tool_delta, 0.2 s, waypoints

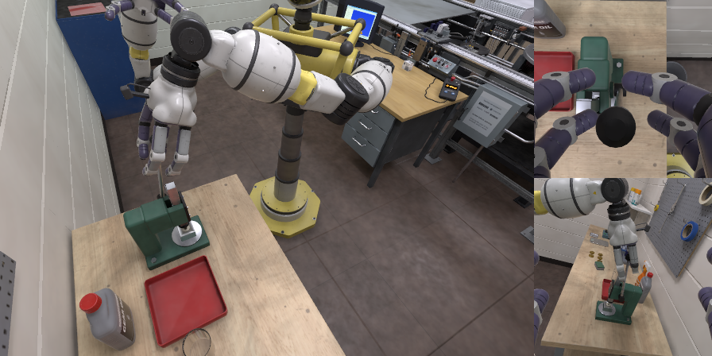R -377 318 1002, 36 7 -93, -87 -33 -37, 202, tips 29 -117 235, 29 116 235, -29 116 235, -29 -116 235. L -292 535 552, -40 89 -21, -46 0 89, 31, tips 30 11 224, 29 -46 235, -29 -46 235, -29 46 235. Camera 882, 2 74 67, 100 -3 0

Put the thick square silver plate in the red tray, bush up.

R500500500 L500500500500499500545t499540511i500494500m500493500r500506500
